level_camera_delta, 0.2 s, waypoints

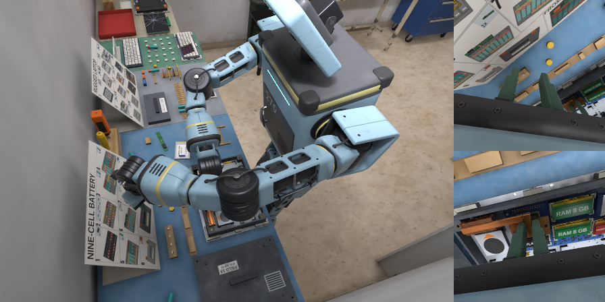R -25 917 450, -1 100 0, -29 0 96, 11. L -230 827 375, 0 100 2, 59 -1 80, 34. Base. Camera 988, 4 81 59, 100 -5 0

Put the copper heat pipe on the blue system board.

R501507500501498501489 L500500500 B500500500
